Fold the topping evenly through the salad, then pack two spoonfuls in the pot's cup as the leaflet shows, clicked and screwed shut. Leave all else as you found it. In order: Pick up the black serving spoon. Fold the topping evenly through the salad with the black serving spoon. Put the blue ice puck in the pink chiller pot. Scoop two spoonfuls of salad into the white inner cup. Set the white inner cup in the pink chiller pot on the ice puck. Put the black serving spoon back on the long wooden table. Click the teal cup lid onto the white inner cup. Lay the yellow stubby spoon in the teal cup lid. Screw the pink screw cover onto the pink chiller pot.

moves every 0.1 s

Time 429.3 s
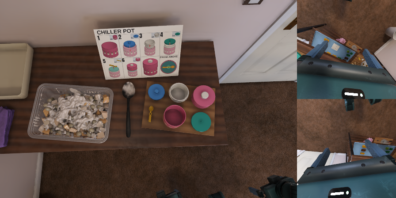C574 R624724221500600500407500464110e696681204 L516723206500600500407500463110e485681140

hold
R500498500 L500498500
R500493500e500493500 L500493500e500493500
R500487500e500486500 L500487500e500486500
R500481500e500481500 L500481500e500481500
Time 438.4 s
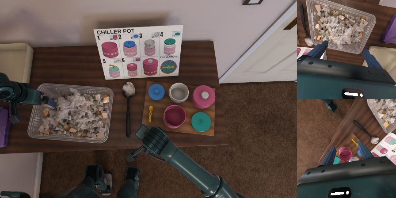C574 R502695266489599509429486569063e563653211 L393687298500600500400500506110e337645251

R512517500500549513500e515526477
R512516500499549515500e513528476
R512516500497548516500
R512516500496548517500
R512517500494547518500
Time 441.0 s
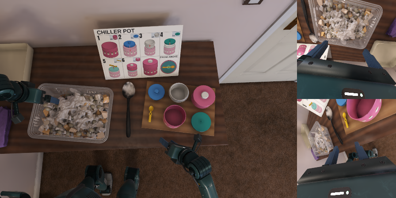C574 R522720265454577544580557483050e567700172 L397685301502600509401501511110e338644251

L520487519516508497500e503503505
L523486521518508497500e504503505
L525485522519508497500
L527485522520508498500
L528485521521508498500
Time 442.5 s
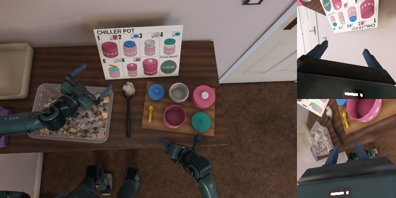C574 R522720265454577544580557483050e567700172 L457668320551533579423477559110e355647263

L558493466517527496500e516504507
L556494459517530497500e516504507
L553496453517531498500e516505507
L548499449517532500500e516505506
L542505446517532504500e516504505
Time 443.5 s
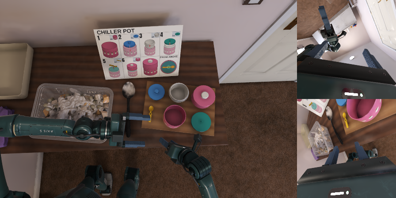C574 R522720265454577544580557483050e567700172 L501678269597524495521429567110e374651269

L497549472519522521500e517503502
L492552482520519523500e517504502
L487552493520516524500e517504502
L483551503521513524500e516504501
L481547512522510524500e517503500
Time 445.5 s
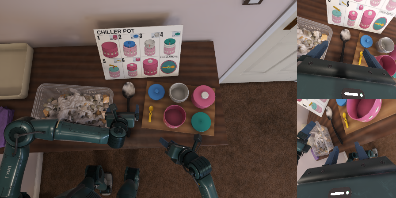C574 R522720265454577544580557483050e567699172 L474716304501571571600498500110e401658268

L498493507506498502500e503501499
L498495505504499501500e503499499
L499497502503499501500e501501500
Le501501500
L500500500500500500500
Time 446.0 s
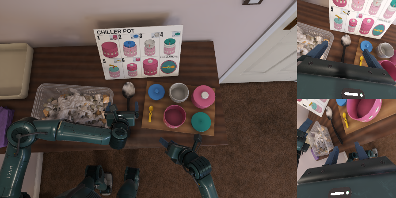C574 R522720265454577544580557483050e567700172 L473714306498565576600500502110e402659268

hold
hold
L500511500500500500460
L500525500500500500460
L500538500500500500460
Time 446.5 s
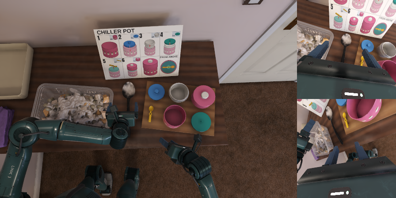C574 R522720265454577544580557483050e567699172 L473719306498566575600500502101e403661269

L500546500500500500460
L500549500500500500460
L500546500500500500460
L500536499500500500466
L500525499
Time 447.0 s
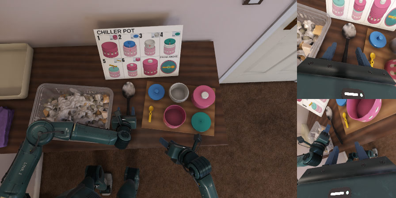C574 R522720265454577544580557483050e567699172 L473743306498566575600500503056e407675270

L500513500
hold
hold
hold
L502510497500501499500
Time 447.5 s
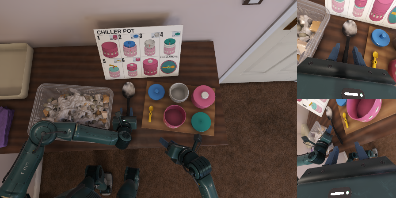C574 R522720265454577544580557483050e567699172 L473747306498565576600500503040e407677270

L504520494500501499490
L504523495
L503520497
L501518499
L500516499e499518499
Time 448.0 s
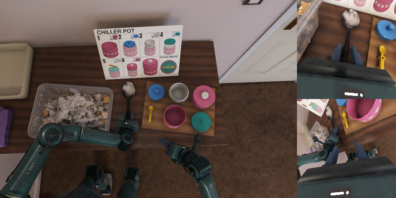C574 R522720265454577544580557483050e567699172 L475758304499566576600500502030e410685268

L500510500e497514500
Le499505500
hold
hold
L500501500500501500497
L500502500500501500496
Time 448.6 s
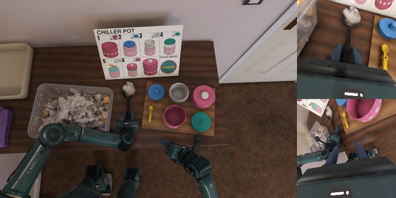C574 R522720265454577544580557483050e567700172 L475760304499566575600500501027e409688268

hold
L500500500500499500497
hold
L500500500500500500497
hold
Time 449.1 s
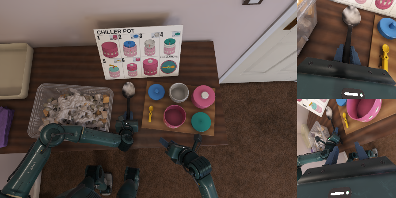C574 R522720265454577544580557483050e567700172 L475760304499566575600500502021e409689268

L500500500500500500497
hold
L500499500
L500492501500500500496
L500483503500500500509
L500479505
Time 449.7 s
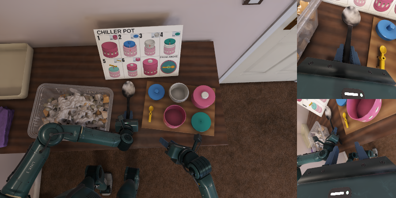C574 R522720265454577544580557483050e567700172 L475757305499566575600500502020e409686269

L499479506
L499478507
L500478507
L500477504
L500475502
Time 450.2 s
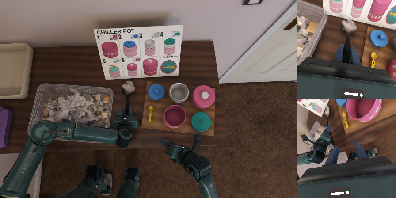C574 R522720265454577544580557483050e567700172 L475744308499566575600499501020e406679270

L500477501
L500482500
L500490500
hold
hold
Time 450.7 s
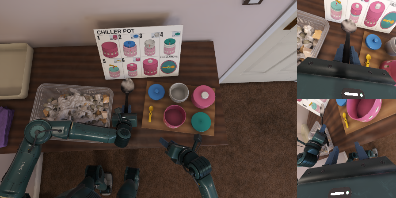C574 R522720265454577544580557483050e567700172 L475737308499566575600499502020e405675270

hold
R489502501 L500489500500500500506
R476505502e505485506 L499476500
R462509504e508473516 L495465500498503501500
R453511506e510466527 L488460500497507503500
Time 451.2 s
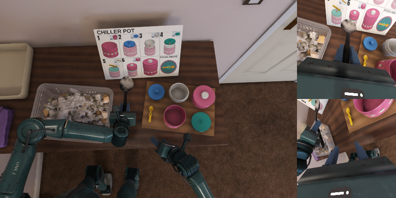C574 R509723266454577544580557483050e569693175 L473725308501567574600501498019e402670271

R450511506e509466537 L474464501494514506500
R452510506 L461470501490522509500
R462508504 L454474500488526510500
R474505502 L451475498487528510500e430481492
R487502501 L451475497487529511500
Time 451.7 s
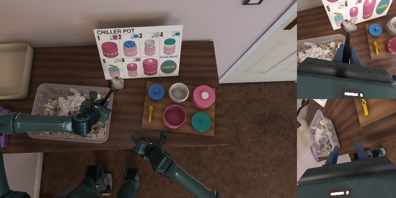C574 R490727269454577544580557483050e571679195 L453710308516579559591512459019e370657270

R496501500 L450475498488529510500
L448479498489529509500
L446484498490530507500
L445489499491531504500
L445494499492532501500
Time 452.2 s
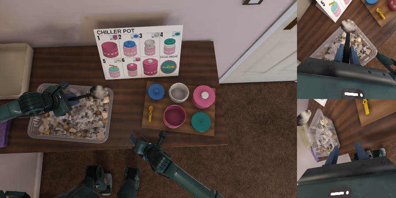C574 R489727269454577544580558483050e571678196 L425699307529590531552512416019e340659260

L445496498492532500500
L446496498493530499500
L453497498494526499500
L461498499495522500500
L472499499497516500500
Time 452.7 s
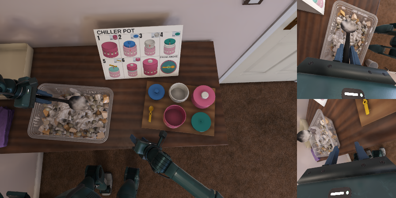C574 R489727269454577545580558483050e571678196 L398697306539592503503501400019e327667252

L481499500498510500500
L491500500499505500500
L498500500
hold
L500500500
hold
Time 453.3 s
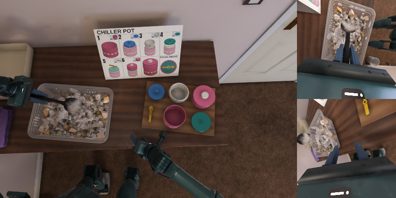C574 R489727269454577545580558483050e571678196 L393697306539592497494500400019e326668252

B500505505
B500512512
B500520520
B501526525
B501529528
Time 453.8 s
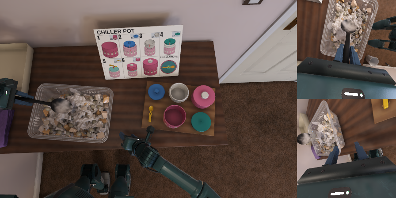C574 R474727273451577541581558489050e563678204 L375697304539592500500500400019e315668246

B501528527
B500524524
B500517518
B500509509
hold
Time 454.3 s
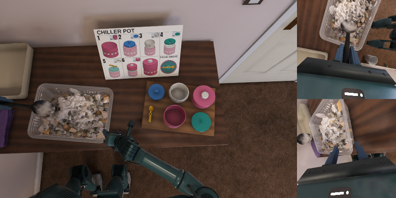C574 R457727276449577538582557494050e549678215 L357697300539592503507500400019e298668237

hold
hold
hold
L499500500
hold
hold
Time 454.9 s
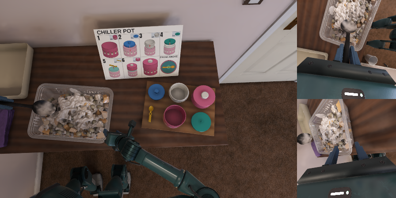C574 R458727276449577538582558494050e549678214 L358697300539592503507500400019e299668238

R497508505 L508500501500501505490
R493516510500499500500 L517500501500502511500
R491522514 L527501502499503517500
R490523514 L532502502499503519500
R490521512e492500524 L528503501500503516500
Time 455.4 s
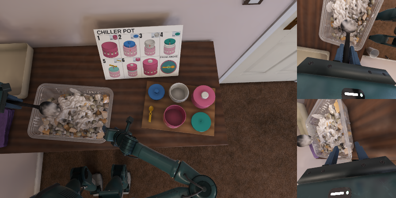C574 R454736281448577537582557495050e546675225 L369698301517598500503500400019e310662247

R490517509e491504521 L520503500500502511500
R490514507e491501519 L509501500500501505500
R492512506500500500460e493501515
R495507504500500500460 L500500500
R498502501500500500460 L500500500500500500500
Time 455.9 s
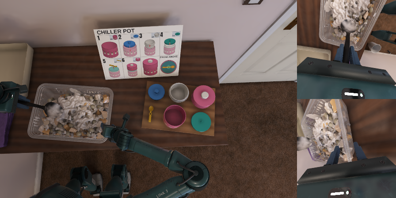C574 R450743285448577537582558495040e542676234 L374699301508600500501500400019e316659251

R500500500500500500460
hold
hold
hold
hold
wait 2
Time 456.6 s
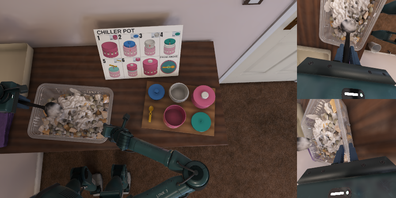C574 R450743285448577537582558494016e542676234 L374699301507600500501500400019e316659251

L510505504498501505500
L519512508497502509500
L520521507497502506500
L515527504499501500500
L510531501500500496500
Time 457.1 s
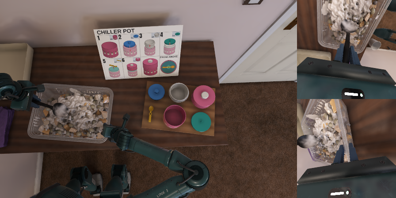C574 R450743285448577537581558494016e542676234 L381705303499600496499496400019e325661257

L509532499500500494500
L508532499499500491500
L507533499499500488500e488519497
L505532498498500481500e479525491
L503530498498501475500
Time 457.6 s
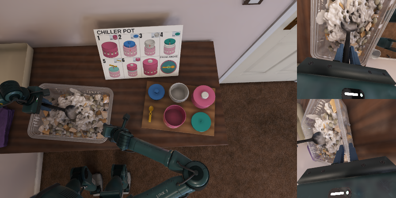C574 R450743285448577537581558494016e542677233 L385724304521598496499496400019e318673256

L502527498498502472500
L503525499500502472500
L503518499502502473500
L500507499503503475500
L498498500502502478500
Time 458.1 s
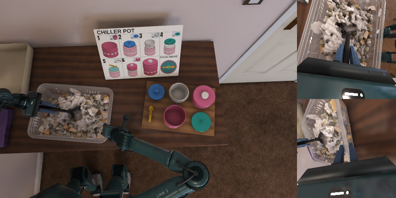C574 R450743285448577537581558494016e542677233 L385734303564576494492499400019e306691246

L496491501501500481500
L487488503500499486500
L475489504500497490500
L462493507500495494500
L454496508500495498500
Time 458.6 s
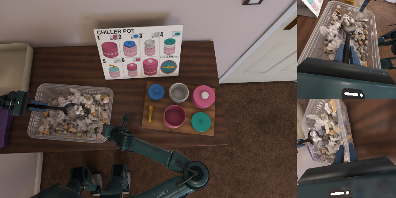C574 R450743285448577537581558494016e542677233 L375730305581559498496502400019e299696238

L451498509499495501500
L451498509500494501500e491492490
L451497509501494501500
L454495509503496503500
L471487511512503511500
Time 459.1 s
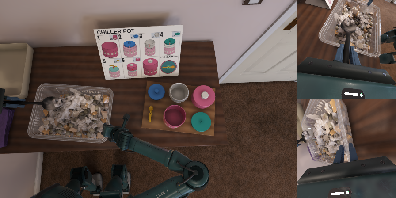C574 R450743285448577537581558494016e542676234 L348728310579561507506504400019e295693232

L490476513522511520500
L507470510528516526500
L516470505530518527500
L521472499530519527500
L523474493527516526500
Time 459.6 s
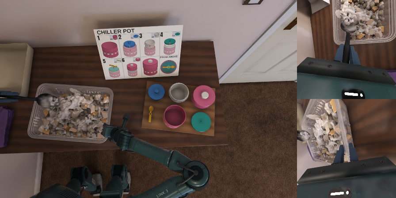C574 R450743285448577537581558494016e542676234 L350715314553582523472542414019e294683233

L518478480512502523500
L509481467496485520500
L504484462484471518500e512470514
L502485462477462516500e521470524
L501487467476460514500e526474527
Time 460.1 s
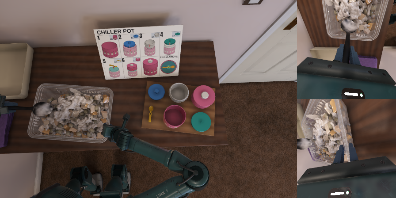C574 R450743285448577537581558494016e542676234 L357703297507597523479524405019e298670238

L501493474478464512500e525472521
L502506482483473507500e517479512
L503519489489482502500e508491505
L503528495495491498500e501504502
L504532499499497495500
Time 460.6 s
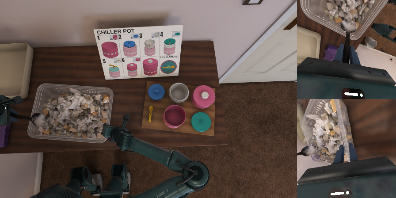C574 R450743285448577537581558494016e542676234 L358709289492600495521497402019e305663243

L502533499501500490500
L500532499502500485500
L499530499503500478500
L500530500504500473500
L501532500505500470500
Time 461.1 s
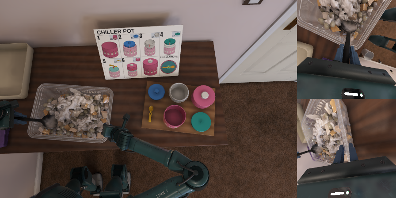C574 R450743285448577537581558494016e542676234 L358724288524597499520494402019e295675233

L503531500506501470500
L502523500508502472500
L500512500510502474500
L500502500509501477500
L500494501507501481500
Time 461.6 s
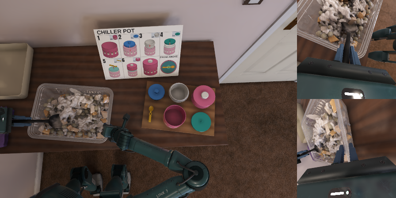C574 R450743285448577537581558494016e542676233 L358734288567574510515500401019e286687216

L500486505507503487500
L503480510510506494500
L511474517517512508500
L520470523524517520500
L526469524528519526500
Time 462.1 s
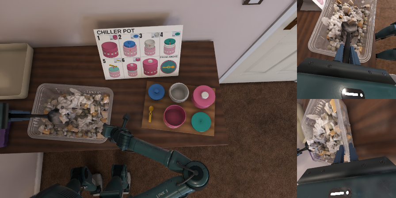C574 R450743285448577537581558494016e542676234 L363722295567572516495526403019e288685221

L529470521528519527500
L530472515526517525500e519476532
L529477510523515522500
L522484506517512516500
L515491503511508510500
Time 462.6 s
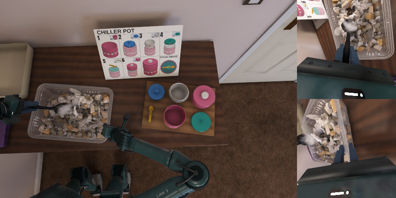C574 R450743285448577537581558494016e542676234 L378709303540585536451552430019e298675237

L508496501506504505500
hold
hold
hold
hold
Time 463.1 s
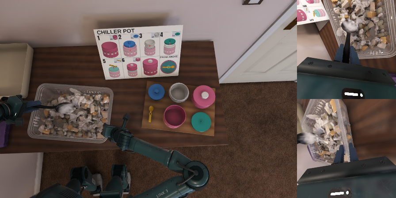C574 R450743285448577537581558494016e542676234 L380708303537584539446554435019e299674239

hold
L498498494496494501500
L497496487492486503500
L498494480487478506500
L497492476482472507500
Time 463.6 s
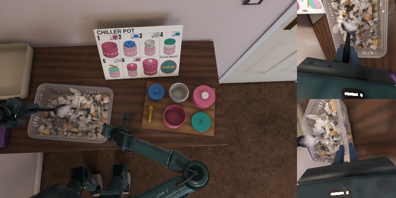C574 R450743285448577537581558494016e542676233 L379706298526590535458543420019e301670241

L497490473478465509500
L497490473476461510500
L499497478478464508500e524482516
L501506485482471505500
L504518492489482501500
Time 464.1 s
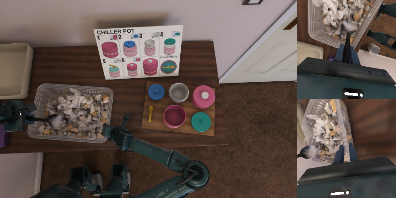C574 R450743285448577537581558494016e542676234 L379704286501600506510506401019e313661249

L507529497495492497500
L509533500499498495500
L509532501501500493500
L508530500502500487500
L507529500503500481500
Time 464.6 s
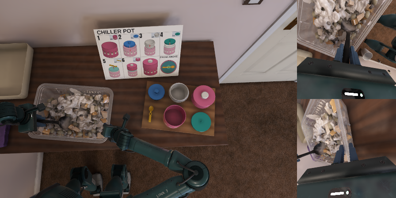C574 R450743285448577537581558494016e542676234 L383720285512599501522498403019e310670249

L507529499503501476500
L509528499503502474500
L508524499505503473500
L506517498507504473500e476526467
L503508498508503473500e478519466
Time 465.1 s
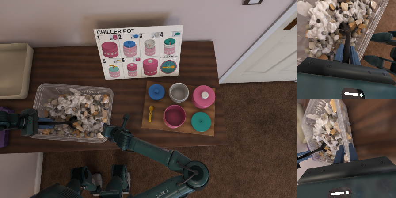C574 R450743285448577537581558494016e542676234 L385733285549587507519497402019e296686235

L500501500508502476500e483515470
L497494501506501480500
L492488502504500484500
L477488504502501489500
L461491507501501494500
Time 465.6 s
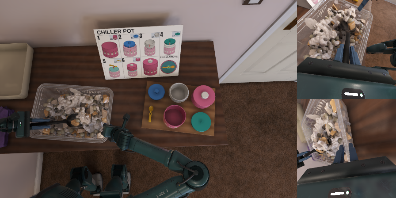C574 R450743285448577537581558494016e542676234 L380731286578561514516502401019e289691221

L452495510501502497500
L448497511500502499500
L446497510500502500500
L448496510501502501500
L456491512506505506500
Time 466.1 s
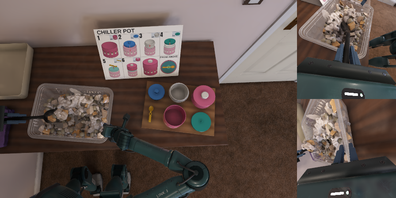C574 R450743285448577537581558494016e542676233 L355729291580559512513502401019e286690214

L467484514513510513500
L488477513522514520500
L508471510528517525500
L519469504531519528500e501484506
L522470500529518528500e501483506
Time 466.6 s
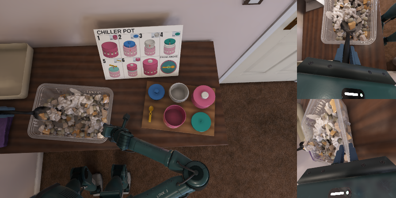C574 R450743285448577537581558494016e542676234 L348716297555580523477541412019e286684217

L523473502520512527500
L521475509509502527500
L514479525494488524500e534471558
L508483537482477521500e551463568
L505487540479474518500e560465562
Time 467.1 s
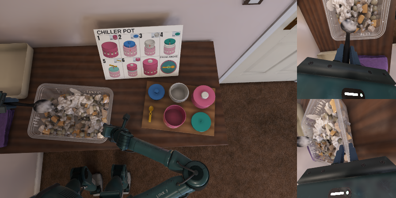C574 R450743285448577537581558494016e542676234 L357703306511596525463528411019e301671241

L505494537481476515500
L504503531485480511500
L505518521490487505500
L504531511494493500500
L503536503497497496500
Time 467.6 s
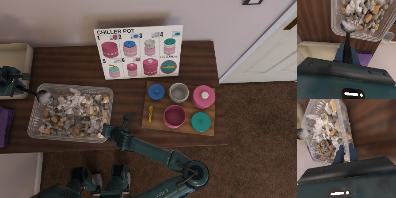C574 R450743285448577537581558494016e542676234 L360708320491600500490499400019e324667258

L503535499498499491500
L500532497498500483500
L497531497496500476500
L497531497495500472500
L499532496495501470500
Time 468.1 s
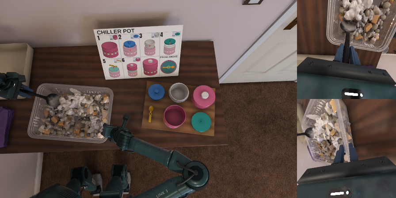C574 R450743285448577537581558494016e542676234 L359725320525597496491498400019e315680254

L501529495496503469500
L501522495497504470500
L500511497499503473500
L500501498501502476500
L499493498500500480500
